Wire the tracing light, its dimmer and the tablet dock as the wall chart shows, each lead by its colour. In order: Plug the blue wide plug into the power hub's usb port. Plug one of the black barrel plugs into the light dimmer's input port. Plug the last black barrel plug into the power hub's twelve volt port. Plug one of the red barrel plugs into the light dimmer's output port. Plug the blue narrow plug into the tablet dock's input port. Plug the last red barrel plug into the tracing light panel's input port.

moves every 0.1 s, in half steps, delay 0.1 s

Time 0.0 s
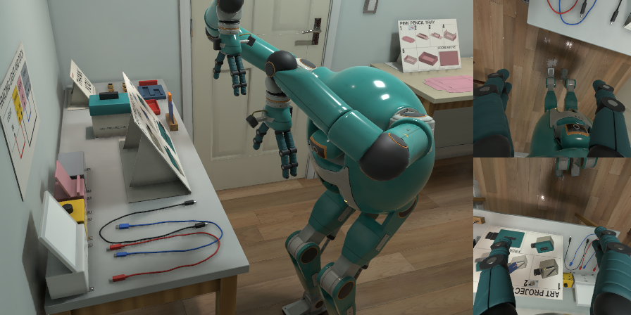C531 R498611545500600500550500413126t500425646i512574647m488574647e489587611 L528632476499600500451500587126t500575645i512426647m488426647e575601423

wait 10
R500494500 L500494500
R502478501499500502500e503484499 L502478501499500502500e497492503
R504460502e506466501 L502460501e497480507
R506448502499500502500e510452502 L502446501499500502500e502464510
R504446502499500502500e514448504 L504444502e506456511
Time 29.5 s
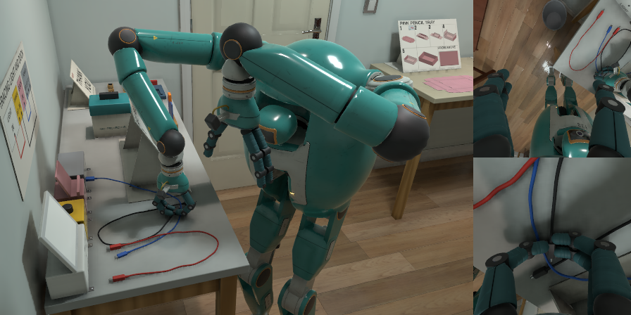C531 R463693489500600500403500523004t500487629i512507630m488509631e429581531 L504607426499600499425500566126t500575645i512426647m488426647e570577402

hold
R500502500
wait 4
R500492500
R499478502
R496460498500492500500
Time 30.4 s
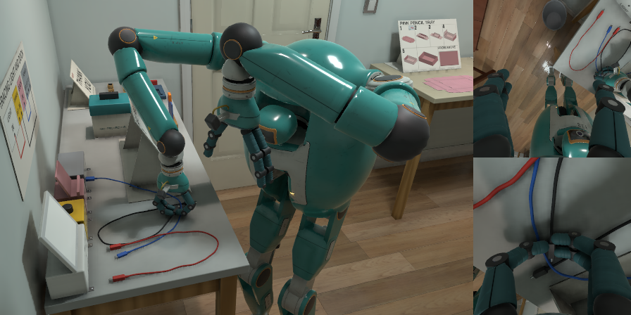C531 R463690490500600500403500523004t500487629i512507629m488509631e429580532 L503608426499600500425500566126t500575645i512426647m488426647e570578402

R493450497500480500500
R480450496500464500500
R469458496500450500500e503464523
R462472492500446500500
R460484492503444499500
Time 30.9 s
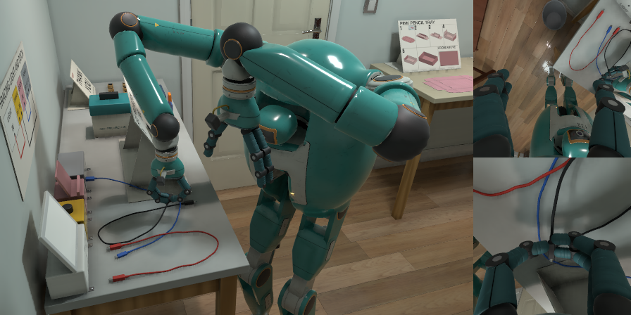C531 R457679488500600500401500487004t500487629i512507629m488509631e429570538 L503608426499600500425500566126t500575645i512426647m488426647e570578402

R460492492503442499500
R462496492500442500500
R462500492500444500500e498500510
R462502492500444500500e499500506
R464502493500442500500e497504507
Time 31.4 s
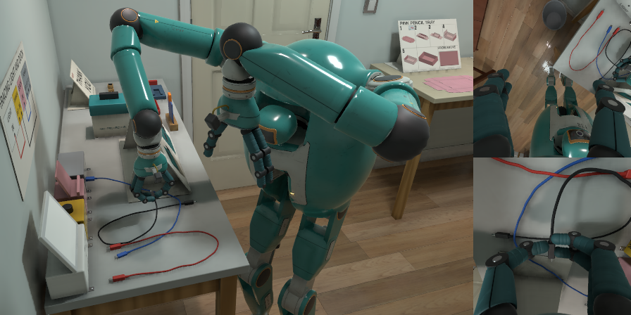C531 R447678486500600500418500443004t500487629i512507629m488509631e429571541 L503607426499600499425500566126t500575645i512426647m488426647e570577402

R466502494500442500500e496508509
R464502493500444500500e497508507
R463498491497444501500e497506507
R464502493500442500500e496510505
R462502492500442500500e496510505
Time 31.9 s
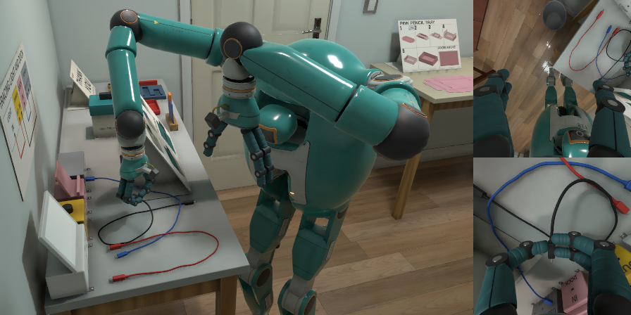C531 R437678485500600500459500409004t500487629i512507629m488509631e428573543 L503608426500600500425500566126t500575645i512426647m488426647e570578402

R460500492498444499500e498508506
R459506493500444500500
R456508490499442502500
R455512487499444502500
R451520488500450500500
